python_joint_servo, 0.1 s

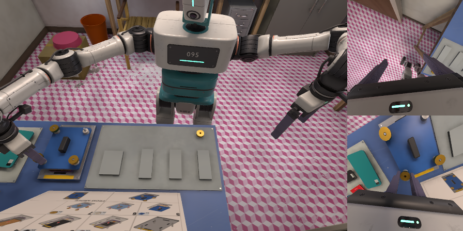R joints 93 48 -79 38 81 -100 -163, 558 -532 81, 0 0 -100, 46 89 0, 33. L joints 146 62 -125 102 -63 101 -110, 398 354 217, 0 0 -100, 58 -82 0, 128. Torso joints 388. Base. Camera 797 -23 743, -60 -4 -80, -10 99 3
right.servo_j([1.622, 0.841, -1.383, 0.667, 1.415, -1.740, -2.841])
right.gripper.move(0.033)
left.servo_j([2.556, 1.074, -2.182, 1.773, -1.096, 1.771, -1.916])
left.gripper.move(0.128)
torso.move(0.388)
base.move(0.000, 0.000, 0.000)

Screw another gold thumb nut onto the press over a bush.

right.servo_j([1.626, 0.851, -1.439, 0.681, 1.461, -1.710, -2.833])
right.gripper.move(0.028)
left.servo_j([2.554, 1.077, -2.184, 1.778, -1.099, 1.767, -1.915])
torso.move(0.390)
